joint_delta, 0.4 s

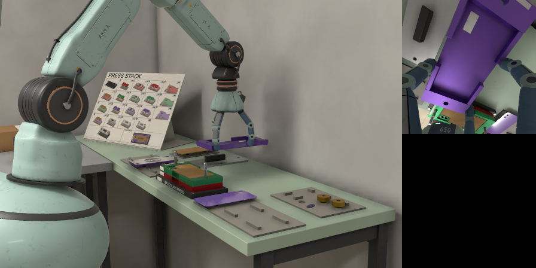R joints 10 24 97 2 49 100, 483 -91 93, 0 0 -100, -38 -93 0, 115, tips 0 -67 148, 57 30 148, -55 33 147. Torso joints 206. Base. Camera -693 -953 374, 76 62 -17, 63 -78 -2

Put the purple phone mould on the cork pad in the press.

R521440570512490303485t500514501i500493500m505487501 B500500500
